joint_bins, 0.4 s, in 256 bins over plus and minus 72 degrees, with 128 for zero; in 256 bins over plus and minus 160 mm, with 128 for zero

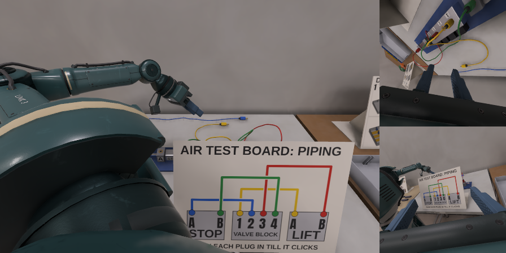R joints -1 50 31 111 -45 86 -44, 352 -298 335, 20 98 -10, 96 -21 -16, 110. L joints 91 112 -97 112 116 -48 -8, 377 465 197, 60 -36 -71, 7 92 -40, 36. Torso joints 506. Base. Head 55 40. Camera 77 70 543, 43 63 -64, 82 -57 0

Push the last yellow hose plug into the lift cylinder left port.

128 128 128 128 128 128 128 255 124 114 139 114 132 125 183 84 128 128 128 128 128 128
